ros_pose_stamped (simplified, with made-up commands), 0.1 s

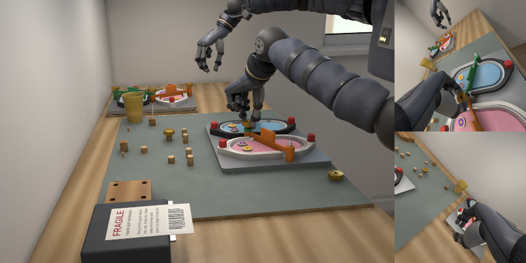R 519 -369 146, 1 0 -100, 97 26 1, 18, tips 15 31 124, 23 64 125, 6 63 125, -10 41 66, -21 39 60. L 478 8 75, 0 1 -100, -35 94 1, 11, tips 16 -28 124, 15 -65 125, 7 -43 67, -10 -41 59, -21 -40 53. Base. Camera 682 869 360, -8 -94 -33, -99 10 -3
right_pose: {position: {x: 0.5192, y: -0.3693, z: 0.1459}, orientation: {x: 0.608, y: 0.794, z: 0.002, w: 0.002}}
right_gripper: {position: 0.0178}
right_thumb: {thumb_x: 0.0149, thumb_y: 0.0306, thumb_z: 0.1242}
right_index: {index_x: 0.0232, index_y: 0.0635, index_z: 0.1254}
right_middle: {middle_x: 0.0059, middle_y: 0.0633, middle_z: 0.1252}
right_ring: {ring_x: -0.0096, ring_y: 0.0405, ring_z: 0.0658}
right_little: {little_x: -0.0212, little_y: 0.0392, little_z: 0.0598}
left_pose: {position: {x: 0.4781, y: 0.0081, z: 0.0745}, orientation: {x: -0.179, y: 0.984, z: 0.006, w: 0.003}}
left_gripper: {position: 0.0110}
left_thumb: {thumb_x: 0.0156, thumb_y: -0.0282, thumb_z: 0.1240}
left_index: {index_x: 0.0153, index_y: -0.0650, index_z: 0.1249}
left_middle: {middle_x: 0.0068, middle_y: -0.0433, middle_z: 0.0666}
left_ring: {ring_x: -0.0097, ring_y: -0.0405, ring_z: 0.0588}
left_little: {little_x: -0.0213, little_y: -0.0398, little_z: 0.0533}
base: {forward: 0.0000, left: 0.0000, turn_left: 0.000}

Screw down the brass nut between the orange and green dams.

right_pose: {position: {x: 0.5194, y: -0.3696, z: 0.1458}, orientation: {x: 0.608, y: 0.794, z: 0.002, w: 0.002}}
right_gripper: {position: 0.0177}
right_thumb: {thumb_x: 0.0150, thumb_y: 0.0309, thumb_z: 0.1242}
right_index: {index_x: 0.0232, index_y: 0.0636, index_z: 0.1254}
right_middle: {middle_x: 0.0059, middle_y: 0.0634, middle_z: 0.1252}
right_ring: {ring_x: -0.0097, ring_y: 0.0406, ring_z: 0.0660}
right_little: {little_x: -0.0211, little_y: 0.0393, little_z: 0.0598}
left_pose: {position: {x: 0.4781, y: 0.0075, z: 0.0741}, orientation: {x: 0.055, y: 0.998, z: 0.003, w: 0.000}}
left_gripper: {position: 0.0000}
left_thumb: {thumb_x: 0.0155, thumb_y: -0.0404, thumb_z: 0.1208}
left_index: {index_x: 0.0165, index_y: -0.0544, index_z: 0.1222}
left_middle: {middle_x: 0.0068, middle_y: -0.0433, middle_z: 0.0640}
left_ring: {ring_x: -0.0098, ring_y: -0.0412, ring_z: 0.0573}
left_little: {little_x: -0.0212, little_y: -0.0406, little_z: 0.0517}
